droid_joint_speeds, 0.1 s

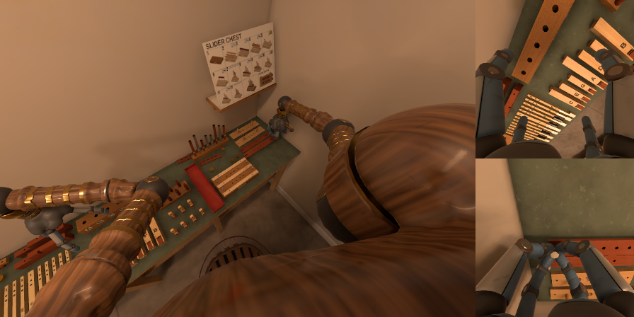R joints 60 63 -93 53 69 -72 -59, 706 -627 828, 0 0 -100, 56 83 0, 10, tips 0 -15 176, 15 0 176, 0 15 176, -15 0 176. L joints -21 50 84 107 -52 -105 12, 537 541 980, 0 0 -100, 0 -100 0, 195, tips 0 110 179, 110 0 179, 0 -110 179, -110 0 179. Torso joints 484. Base. Head -25 56. Camera 103 -32 1715, 50 -23 -83, -42 -91 0

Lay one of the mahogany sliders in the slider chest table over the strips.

[0.09, 0.08, 0.03, 0.22, -0.01, -0.14, 0.10, 1.00, 0.000, 0.000, 0.000, 0.000, 0.000, 0.000, 0.000, 0.000, 0.000, 0.000, 0.000, 0.000, 0.00, 0.00, 0.00, 0.00, 0.00, 0.00, 0.00, 0.00, 0.000, 0.000, 0.000, 0.000, 0.000, 0.000, 0.000, 0.000, 0.000, 0.000, 0.000, 0.000, 0.000, 0.000, 0.000, 0.00, 0.00, 0.00]
